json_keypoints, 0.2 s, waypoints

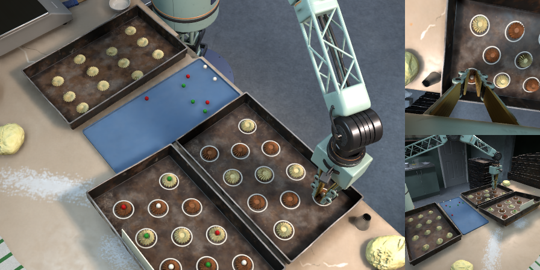R 701 -798 912, 0 0 -100, -85 52 0, 20. Base. Camera 534 -1454 2111, -16 52 -84, 95 31 1
{"arm": {"points": [700.7, -798.1, 1032.4, 717.7, -808.1, 912.4, 683.7, -787.3, 912.4]}, "base": [0.0, 0.0, 0.000]}

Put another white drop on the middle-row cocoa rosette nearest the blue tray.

{"arm": {"points": [696.2, -795.1, 1048.4, 713.2, -805.1, 928.3, 679.2, -784.3, 928.4]}, "base": [0.1, 0.0, 0.000]}
